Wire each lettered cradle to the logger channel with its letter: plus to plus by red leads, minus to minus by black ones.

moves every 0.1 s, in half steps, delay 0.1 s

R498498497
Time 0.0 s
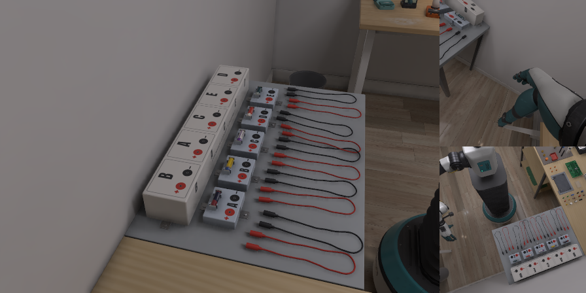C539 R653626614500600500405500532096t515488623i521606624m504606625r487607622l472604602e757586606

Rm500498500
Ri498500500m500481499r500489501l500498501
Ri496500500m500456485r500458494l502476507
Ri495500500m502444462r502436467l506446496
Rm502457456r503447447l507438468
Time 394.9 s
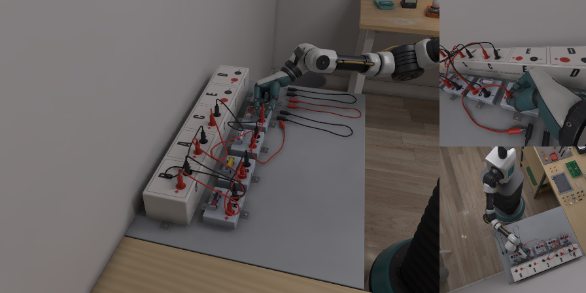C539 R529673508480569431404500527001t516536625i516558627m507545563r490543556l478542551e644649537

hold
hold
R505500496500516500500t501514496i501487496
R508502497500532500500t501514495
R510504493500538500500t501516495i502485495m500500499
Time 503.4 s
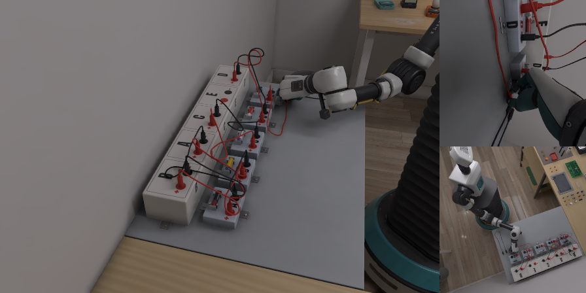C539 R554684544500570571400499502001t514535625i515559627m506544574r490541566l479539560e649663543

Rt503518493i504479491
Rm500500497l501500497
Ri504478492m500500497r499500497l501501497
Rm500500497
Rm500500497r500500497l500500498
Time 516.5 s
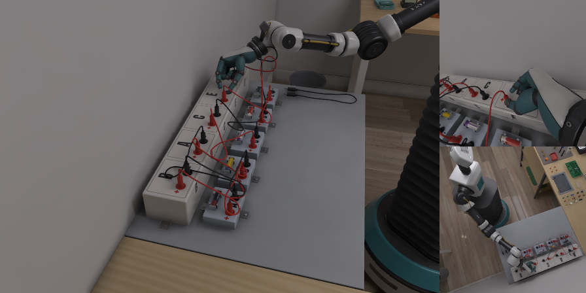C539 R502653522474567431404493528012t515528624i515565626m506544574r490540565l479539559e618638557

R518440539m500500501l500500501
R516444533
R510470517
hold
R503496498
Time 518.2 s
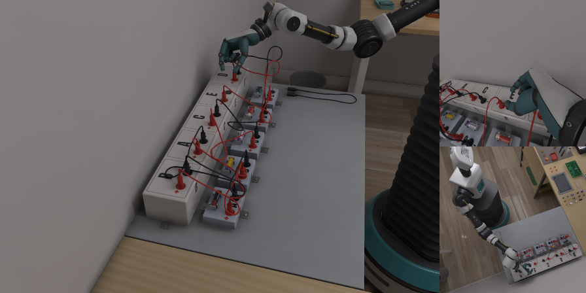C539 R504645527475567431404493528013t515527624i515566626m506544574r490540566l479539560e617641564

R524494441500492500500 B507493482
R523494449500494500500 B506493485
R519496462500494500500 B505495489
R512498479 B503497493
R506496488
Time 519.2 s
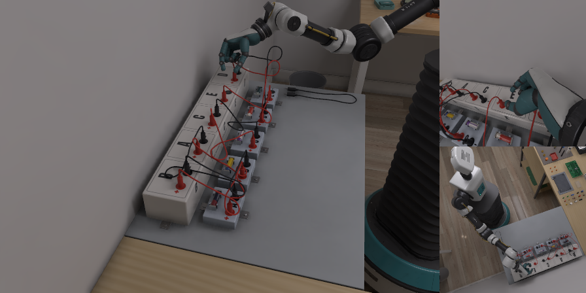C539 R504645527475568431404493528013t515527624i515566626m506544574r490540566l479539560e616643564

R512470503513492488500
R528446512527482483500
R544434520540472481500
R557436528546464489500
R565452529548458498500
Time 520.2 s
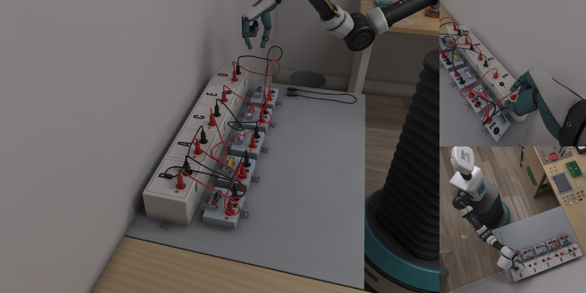C539 R530631541503599488404499471013t515527624i515566626m506544574r490540566l479539560e611636565

R574498523544454517500
R572506522541454522500
R575516522538452525500
R575528522534452527500
R572540522533452528500
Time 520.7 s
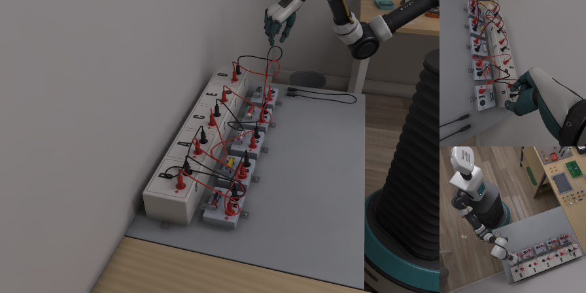C539 R546634548483597519422498437013t515527624i515566626m506544574r490540566l479539560e621648573

R570554519531452532500
R565566515528452532500
R556582509522454531500
R545594505517456530500
R533606501511462526500
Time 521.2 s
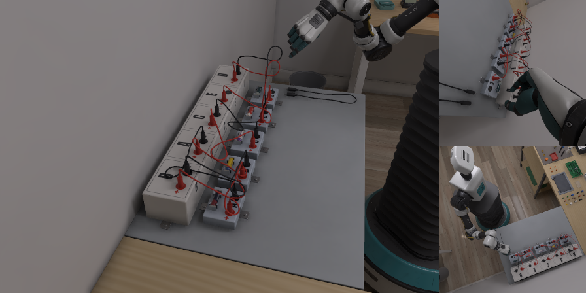C539 R561653553444579525458500409013t515527624i515566626m506544574r490540566l479539560e648659601

R520606500508470521500
R504598499505480514500
R493582497503486508500
R489556495501492504500
R492530496
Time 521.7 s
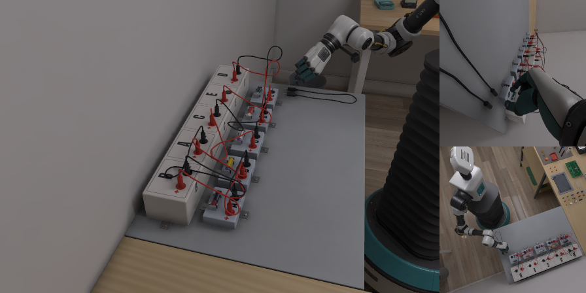C539 R561676553432571518475500403013t515527624i515566626m506544574r490540566l479539560e664663606

R496510498
hold
hold
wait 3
R500498497
hold
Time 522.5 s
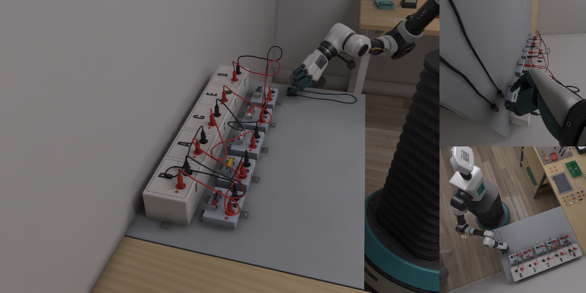C539 R561678553431571518475500403013t515527624i515566626m506544574r490540566l479539560e664663605

hold
hold
R498508497500496500500
R495520496
R494524499500496500500
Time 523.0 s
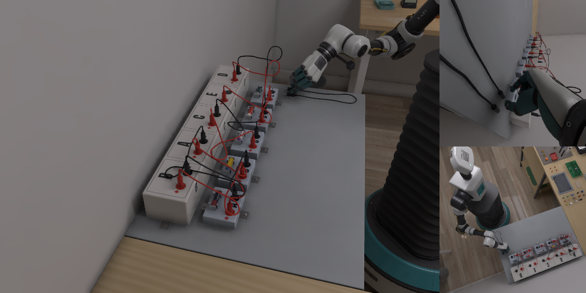C539 R560680553431571517477500403013t515527624i515566626m506544574r490540566l479539560e664664604

R499520498
R500518500
R500516497
R500510497
hold
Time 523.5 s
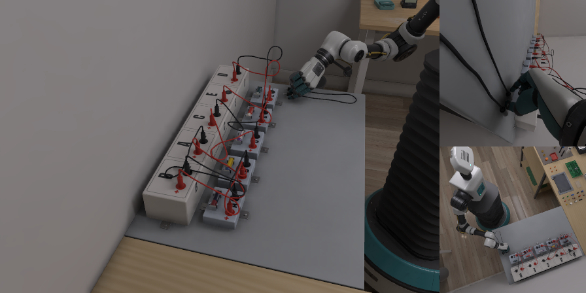C539 R559684552431570516478500402013t514527624i515565626m506544574r490540566l479539560e666665602

Ri500501500
Ri500502500
hold
Rt501506500i501494500
Ri501495500
R502504499i501494500
Rt501505500i501492500
Rt501505500
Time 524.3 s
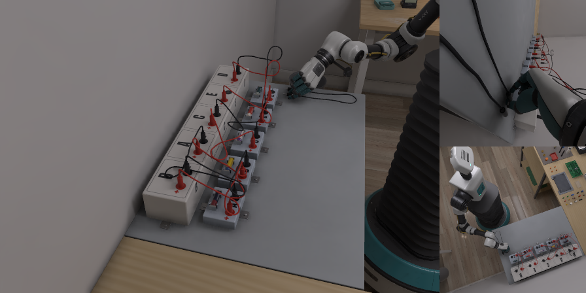C539 R559684552430570515478499402007t514532625i515563626m506544574r490540566l479539560e666665602

Ri501491499
Rt500505500i501489498
Rt500503499i501491498
Rt501509497i502485495m500500498r500500498l500500498
Rt502515494i504480492m500500497r500500497l501500497
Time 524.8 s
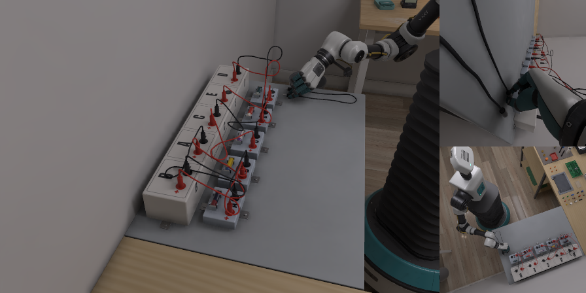C539 R559684552430570515478499402001t515535625i515560627m506544574r490540566l479539560e666665602

Rt502518493i504478491m500500497
Rm500500497r500500497l501501497
Rm500500497r500500497
Rm500500497l501501498
Rm500500497r500500497l500500498
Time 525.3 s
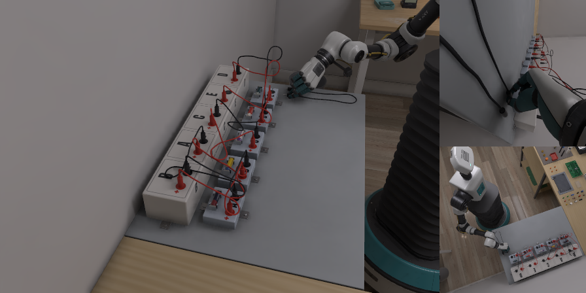C539 R559684552430570515478499402000t515537624i516558626m506544568r490540560l479540555e666665603

hold
Rm500500497r500501497l500500498
hold
R502496503
R501486502499500496500m500500497r500501498l500501499
R498466501491502487500
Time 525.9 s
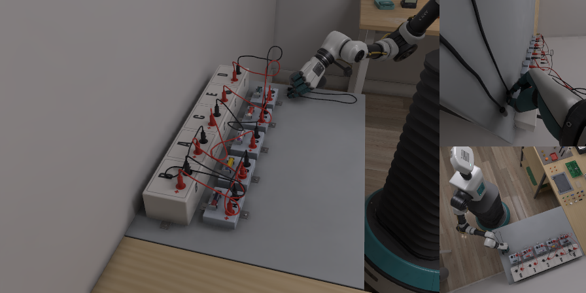C539 R559683552432572514478499402000t515536624i516558626m507544565r490541557l479540552e665664604

R493450500481506477500t502512496i503484495l500501499
R488450504468512466500t501508498i502489497m500501499r499501499l500501499
R485460506458518462500
R485468506452522461500
R485472506450526465500t501510497r500501500
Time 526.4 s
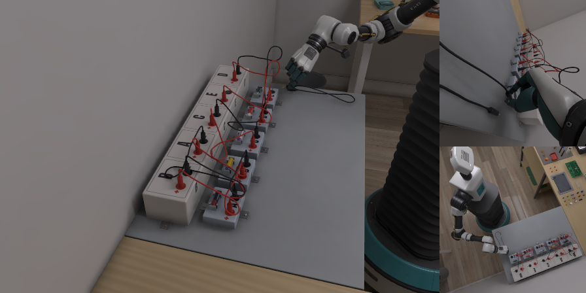C539 R557674553455589497464479409001t515535625i517557627m507545563r490542556l478542551e652649618

R485478506449530467500
R485484506452534471500
R485488506455538471500
R486488505455540471500
R487492507456542473500
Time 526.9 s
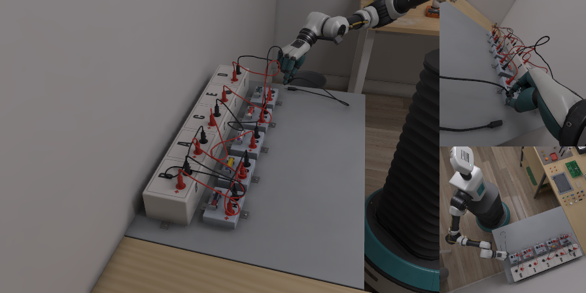C539 R553671554475591468431460440001t515535625i516558627m507545563r490543556l478542551e651641625

R487494507457544474500
R488496504459546478500
R488494504461548476500
R490496503462550475500t502511496
R490494503465552476500t502510497i501490497
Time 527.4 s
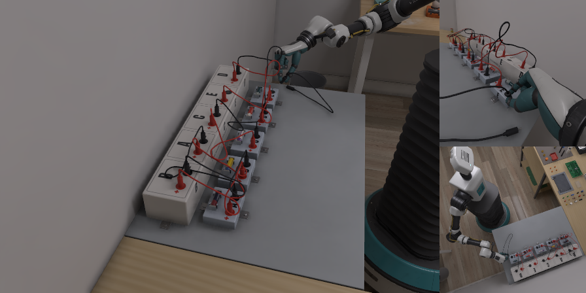C539 R550670555476581447407465488001t515535625i516558627m507545563r490543556l478542551e655647622

R490494503467554475500t502511497i501489497
R490494503468554476500t502510497
R487496499470556475500t501510497
R486496495472552475500t501511497i502488496
R480498482480540482500
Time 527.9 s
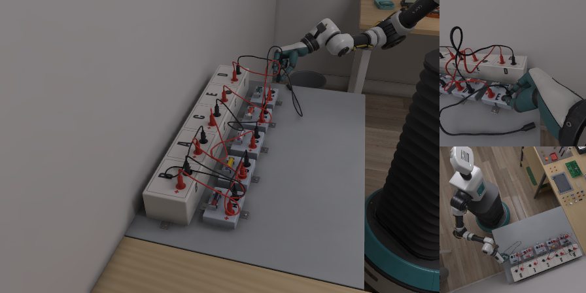C539 R546669555464571439411492544001t516535625i516557627m507545563r490543556l478542551e657659608

R477502475489526488500t501510497i502490496
R481504474495512494500i501490497
R489502481
hold
hold
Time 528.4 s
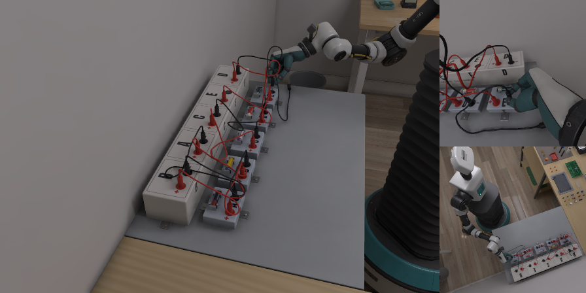C539 R542670551462570440414497551001t516535625i516558627m507545563r490543556l478542551e653665594

hold
R503496498
R503498498
R503506500500500503500
R503514500502500506500
R503514500
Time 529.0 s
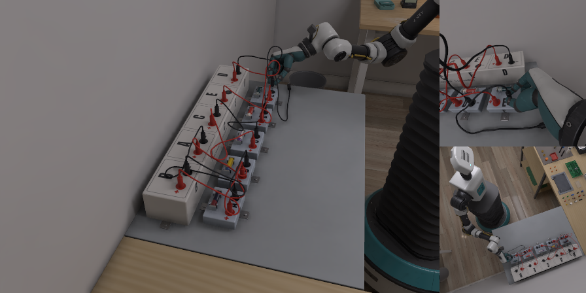C539 R542671551461570440414496551001t516535625i516558627m507545563r490543556l478542551e655665594

R502508499
R502504499
R502504499
hold
hold
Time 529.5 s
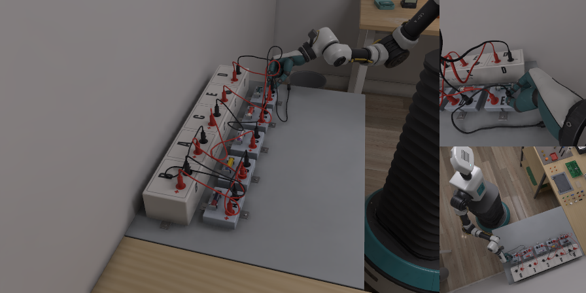C539 R542674551460569440414494551001t516535625i516558627m507545563r490543556l478542551e656666593

Rt499510497m500500501
Rt499512497i502487496
Rt500513496i503486495m500499500
R502500499498492501500t501519493i504480492
R501502502497478502500t501523490i504476489m500500499
